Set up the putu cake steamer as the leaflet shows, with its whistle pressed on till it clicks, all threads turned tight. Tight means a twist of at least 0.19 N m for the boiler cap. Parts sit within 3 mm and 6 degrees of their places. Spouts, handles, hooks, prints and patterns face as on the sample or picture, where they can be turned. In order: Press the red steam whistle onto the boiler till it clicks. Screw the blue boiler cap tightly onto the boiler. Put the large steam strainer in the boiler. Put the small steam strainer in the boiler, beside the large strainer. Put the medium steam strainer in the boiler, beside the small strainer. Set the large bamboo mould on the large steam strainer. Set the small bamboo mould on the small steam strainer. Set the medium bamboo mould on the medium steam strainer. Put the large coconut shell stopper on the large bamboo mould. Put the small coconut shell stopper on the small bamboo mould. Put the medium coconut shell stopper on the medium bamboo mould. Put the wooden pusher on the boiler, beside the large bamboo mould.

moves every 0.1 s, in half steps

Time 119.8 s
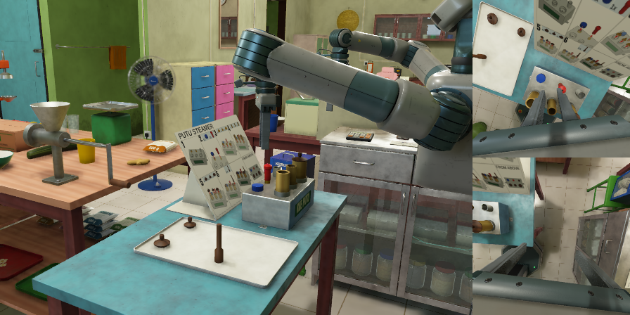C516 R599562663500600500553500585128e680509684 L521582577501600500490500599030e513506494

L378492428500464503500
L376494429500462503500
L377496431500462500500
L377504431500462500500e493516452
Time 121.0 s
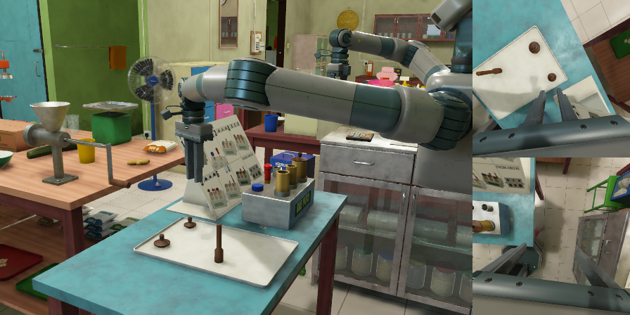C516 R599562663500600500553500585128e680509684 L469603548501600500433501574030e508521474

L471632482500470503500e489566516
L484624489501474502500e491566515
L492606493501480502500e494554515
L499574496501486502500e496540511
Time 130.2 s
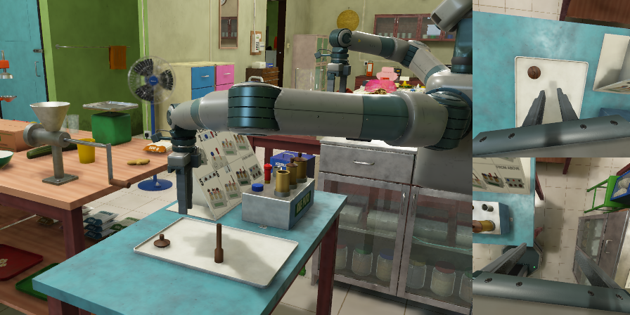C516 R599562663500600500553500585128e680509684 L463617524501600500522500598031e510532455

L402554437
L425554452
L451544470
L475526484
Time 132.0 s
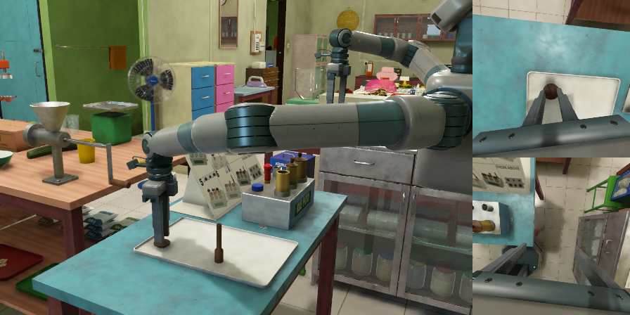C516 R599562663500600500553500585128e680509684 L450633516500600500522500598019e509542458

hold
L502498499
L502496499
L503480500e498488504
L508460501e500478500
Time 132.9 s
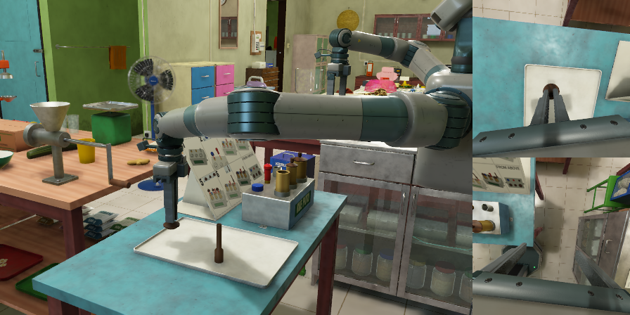C516 R599562663500600500553500585128e680509684 L459619521499600500522500598012e510534455

L609424552
L616432554
L621438558
L622440559e501462517
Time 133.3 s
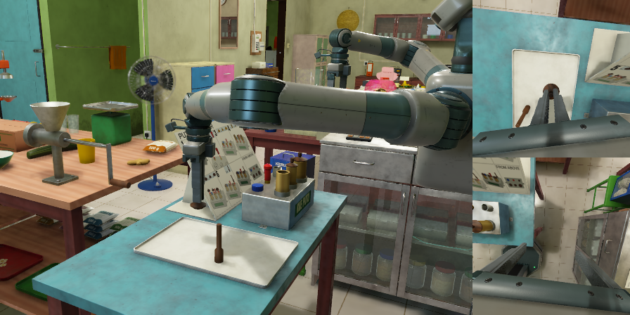C516 R599562663500600500553500585128e680509684 L477608530499600500522500598012e511528452

L625442560e500462523
L624442558e499462531
L624442558e498464537
L622444559e499460544
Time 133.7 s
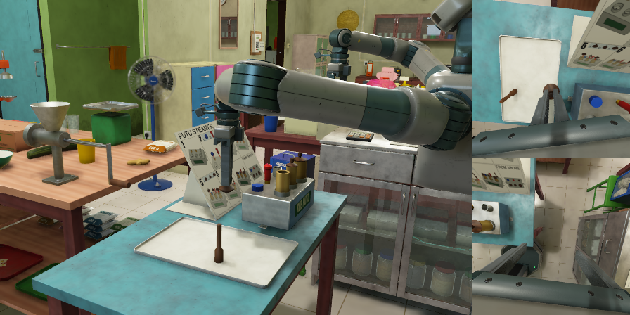C516 R599562663500600500553500585128e680509684 L497599540499600500522500598012e511521455

L625444560e499456554
L624444558
L624444558
L624448558
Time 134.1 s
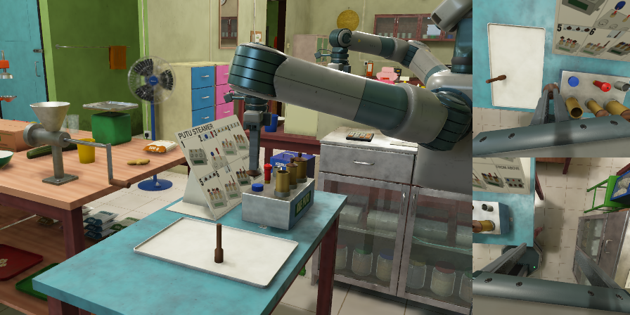C516 R599562663500600500553500585128e680509684 L517590550499600500522500598012e511514464

L624458558
L618472557e506462582
L596496545
L566518530
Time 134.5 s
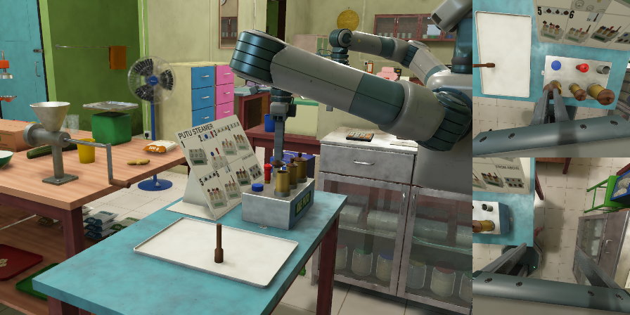C516 R599562663500600500553500585128e680509684 L533586558499600499522501598012e512508477

L537522515
hold
hold
L503500498
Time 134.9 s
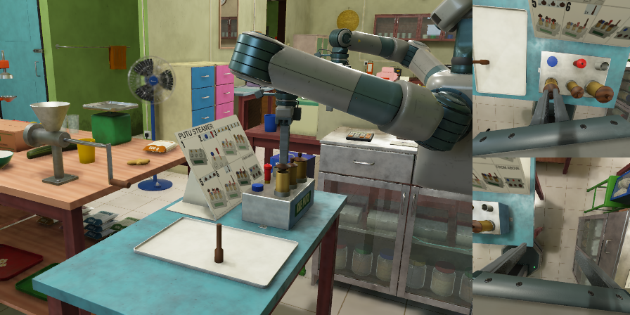C516 R599562663500600500553500585128e680509684 L538589560500600500522500598012e512508481

hold
hold
L502504499
L500512497
L500520497
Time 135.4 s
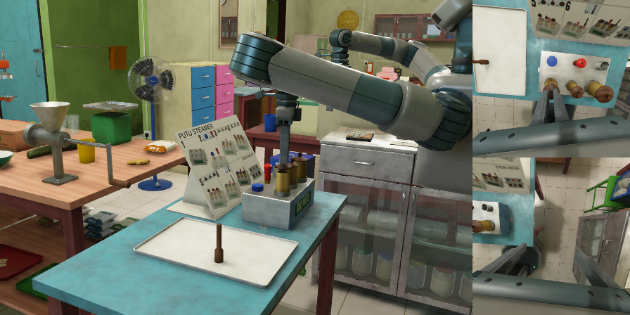C516 R599562663500600500553500585128e680509684 L538589560500600500522500598012e511509481

L500524497
L500518497
hold
hold
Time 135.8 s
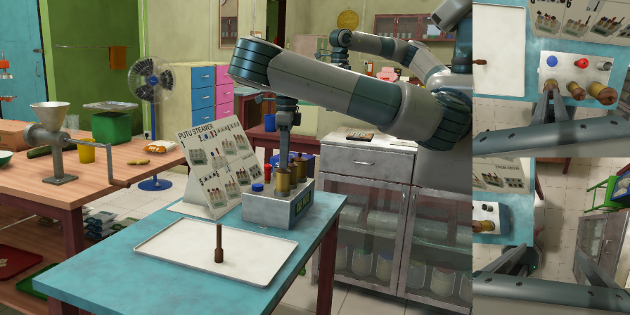C516 R599562663500600500553500585128e680509684 L538593560500600500522500598012e511511481

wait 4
L500500497
hold
hold
L500502497500500500519
hold
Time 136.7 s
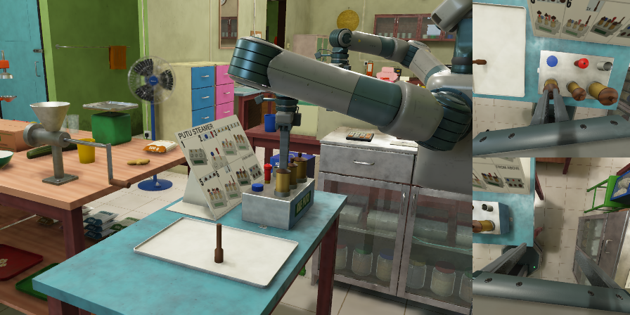C516 R599562663500600500553500585128e680509684 L538593560500600500522500598012e511511481

hold
hold
L502484496
L501462494
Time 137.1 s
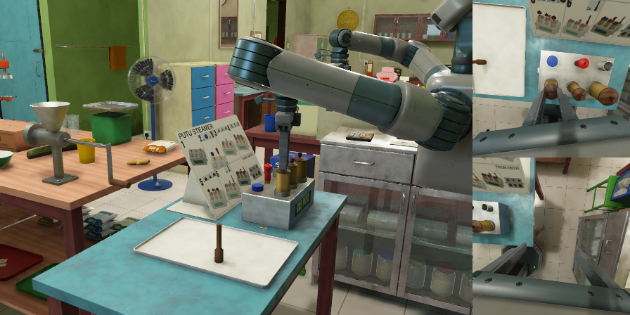C516 R599562663500600500553500585128e680509684 L538592560500600500522500598031e511511481

L487446477
L465446449e508480435
L443464420e506496404
L430490400e507514385
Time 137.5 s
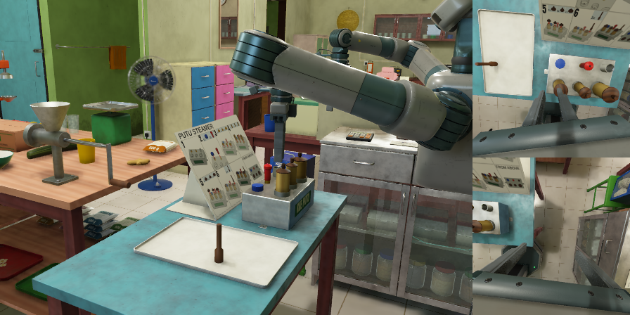C516 R599562663500600500553500585128e680509684 L532585552500600500522500598031e512508472

L424512392
L424528389
L424536389
L425540391e520544393
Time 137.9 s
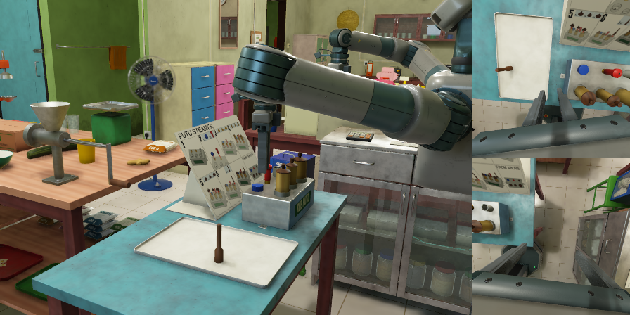C516 R599562663500600500553500585128e680509684 L519589534501600500522500598031e514514452

L422540391
L424542392
L422542391
L425542391
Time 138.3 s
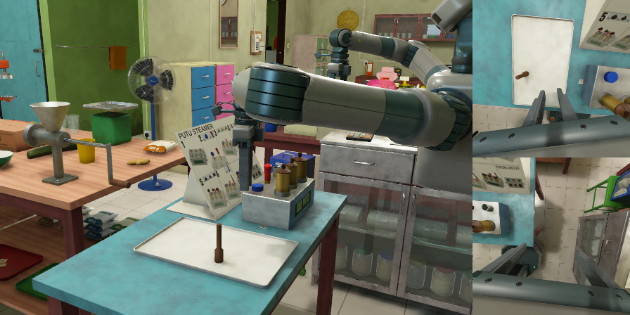C516 R599562663500600500553500585128e680509684 L506596517501600500522500598031e518522434

L425542391e535538422
L426544393e536532429
L433546405
L448548427
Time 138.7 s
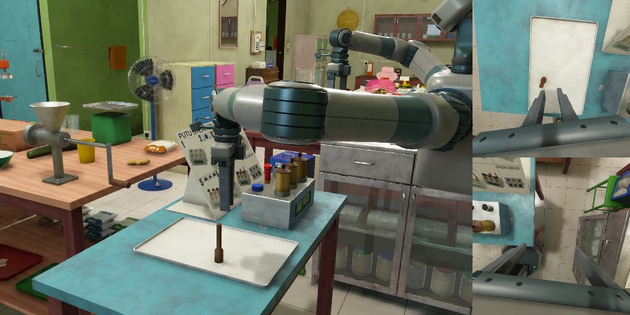C516 R599562663500600500553500585128e680509684 L495603502501600500522499598031e525528422

L466542450
L483526475
hold
L500502497
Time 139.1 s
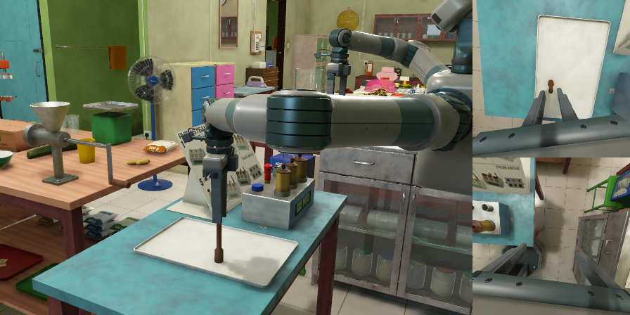C516 R599562663500600500553500585128e680509684 L491609495501600500522500598031e526531419

hold
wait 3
L502496503
hold
hold
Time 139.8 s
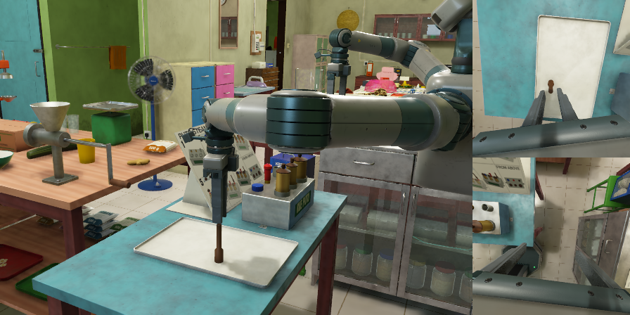C516 R599562663500600500553500585128e680509684 L491609496500600500522500598031e526531419

hold
hold
L502518499
L502536496
L502550496
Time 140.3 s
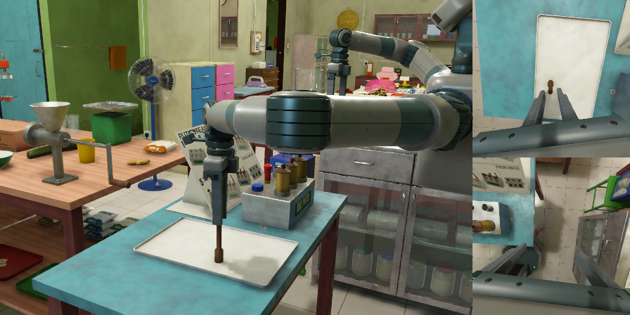C516 R599562663500600500553500585128e680509684 L491611496500600500522500598031e526532419

L500548497
L500532497
L502516499
hold
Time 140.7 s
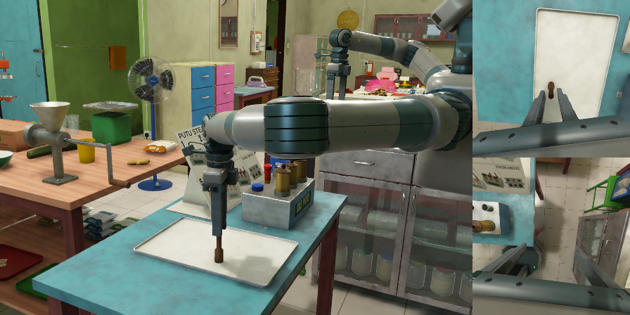C516 R599562663500600500553500585128e680509684 L491617495501600500522500598031e526534419

hold
hold
L502498499500500500478
hold
hold
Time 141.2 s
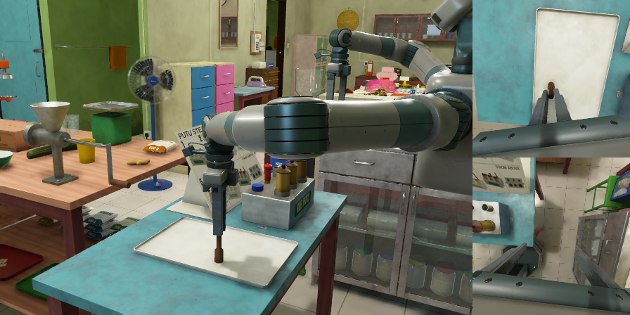C516 R599562663500600500553500585128e680509684 L491618495500600500522500598012e526534419

hold
L503494500
L503478500500500500496
L505458506
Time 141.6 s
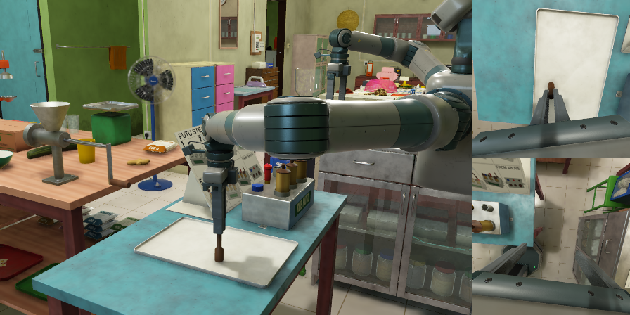C516 R599562663500600500553500585128e680509684 L491617495501600500522500598012e526534419

L511430524
L521412547e485458529
L533404575
L544408595
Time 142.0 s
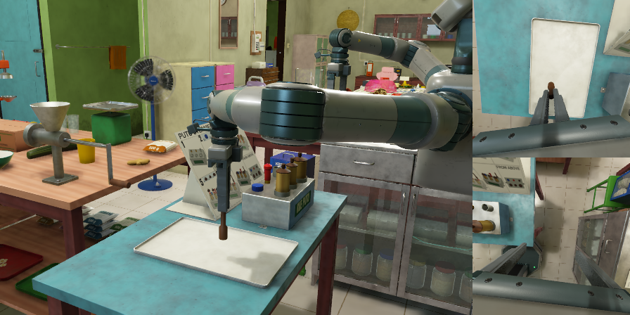C516 R599562663500600500553500585128e680509684 L493604502500600500522500598012e524528423

L552420612
L554430621500500500500
L557438625e461450609
L557444628e464448617
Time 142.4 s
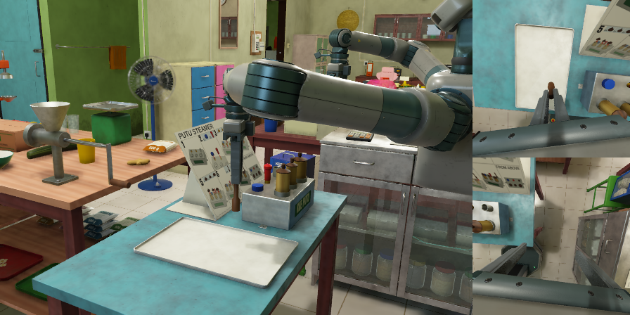C516 R599562663500600500553500585128e680509684 L503591523500600499522501598012e517520438

L558448630e469450623
L559452631e474454627
L559454631e481456632
L559454631e488458634
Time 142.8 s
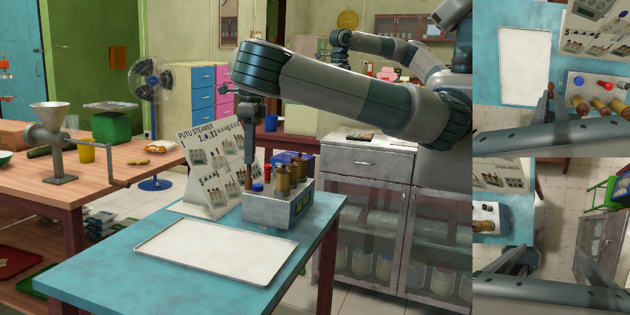C516 R599562663500600500553500585128e680509684 L511584543500600499522501598012e513512458

L559454631e496458635
L559454631
L559454631
L559456631
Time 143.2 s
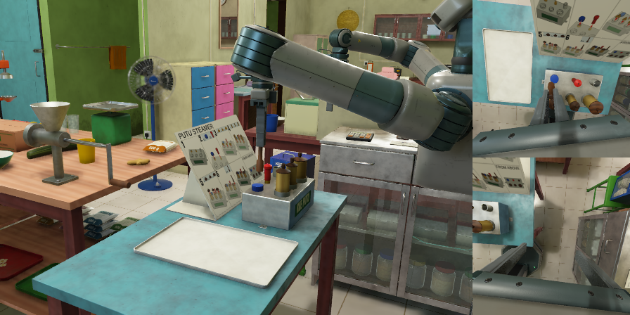C516 R599562663500600500553500585128e680509684 L521576567500600499522501598012e513505480

L559460631e524472638
L559466631e530476639
L559478634e535484640
L559494631e539498637
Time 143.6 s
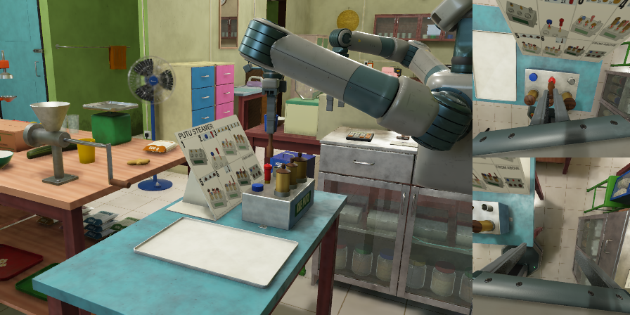C516 R599562663500600500553500585128e680509684 L529571587500600499522501598012e517501503

L555526622e537516629
L547552606
L531568572
L519566541
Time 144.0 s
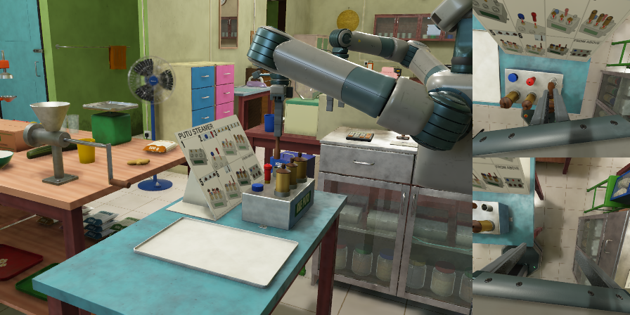C516 R599562663500600500553500585128e680509684 L537578606500600499522501598012e522504522

L508546514
L504524502
hold
hold
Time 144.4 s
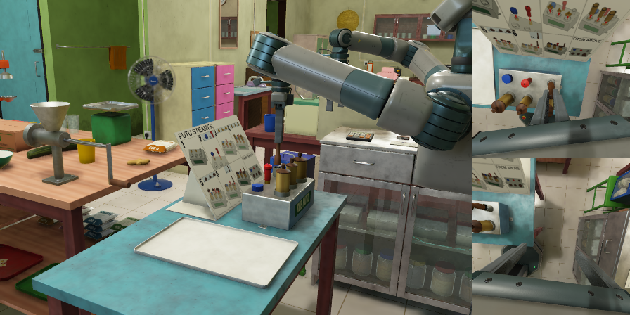C516 R599562663500600500553500585128e680509684 L538584608500600500522500598012e522507524

hold
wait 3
L499496496
L498496494
hold
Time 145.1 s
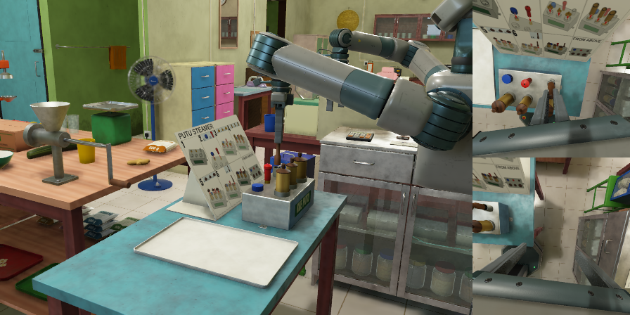C516 R599562663500600500553500585128e680509684 L538584608500600500522500598012e522507524

hold
hold
hold
L503504498
L504512499
